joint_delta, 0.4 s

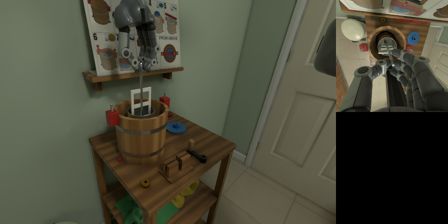R joints -62 48 -44 94 11 64 73, 569 265 346, 3 -15 -99, 18 -97 15, 5, tips 0 -14 176, 30 8 177, 0 14 179, -30 6 177. Torso joints 896. Base. Camera 56 491 438, 75 -51 -42, -54 -84 5

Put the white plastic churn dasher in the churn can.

R517553530499546441511495t500505498i500501500m500493497r500500500 B500500500
